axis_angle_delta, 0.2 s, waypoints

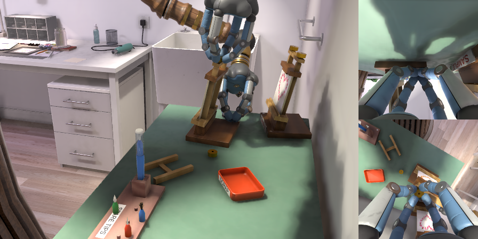R 575 208 1067, -17 2 -98, 47 88 -6, 18, tips 0 -18 178, 21 -5 179, 6 19 177, -16 4 178. L 625 311 855, -11 -74 -67, 77 36 -52, 3, tips 0 11 175, 10 -1 176, -1 -12 177, -11 0 177. Camera 555 -733 1283, -8 92 -39, 100 9 1

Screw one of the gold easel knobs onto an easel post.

right position: 0.1 0.0 0.0; rotation: -0.17 0.03 -0.99 24.4; gripper: 0.3; thumb: 0.1 0.9 -0.5; index: -1.7 1.2 -0.9; middle: -1.2 -1.3 -0.7; ring: 1.2 -1.2 -0.7
left position: 0.0 -0.1 -0.2; rotation: 0.58 0.74 -0.33 0.2; gripper: 0.0; thumb: 0.0 -0.1 0.0; index: -0.5 0.1 -0.3; middle: 0.1 0.9 -0.4; ring: 0.7 0.0 -0.4
